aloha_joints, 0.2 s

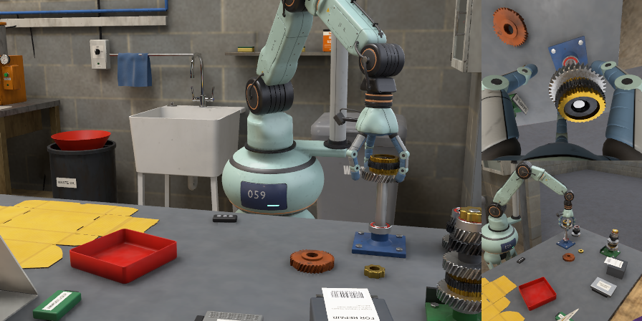R joints -39 28 91 -7 56 -89, 414 328 186, 1 -2 -100, -67 74 -3, 95, tips 0 -51 146, 51 29 147, -50 29 147. Torso joints 288. Base. Camera 1669 333 487, -95 -24 -22, -24 97 -1
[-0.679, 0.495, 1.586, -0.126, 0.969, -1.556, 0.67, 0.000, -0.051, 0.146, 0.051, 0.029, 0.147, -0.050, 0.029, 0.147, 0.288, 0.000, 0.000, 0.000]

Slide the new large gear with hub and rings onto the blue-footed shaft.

[-0.651, 0.518, 1.594, -0.048, 0.943, -1.627, 0.56, 0.000, -0.051, 0.147, -0.001, 0.022, 0.134, 0.000, 0.021, 0.134, 0.288, 0.000, 0.000, 0.000]
